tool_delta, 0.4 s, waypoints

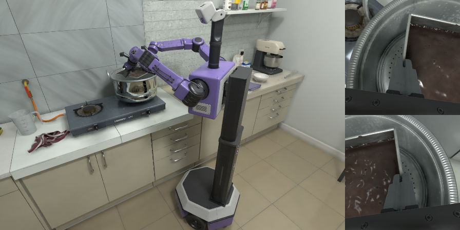R -252 476 1565, -51 81 29, 49 0 87, 3. L -356 475 1377, -52 81 29, 48 0 88, 3. Base. Camera 779, -1 52 86, 100 1 0

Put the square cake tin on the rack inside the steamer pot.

R469499539499500499498 L469500539501500501497 B500500500
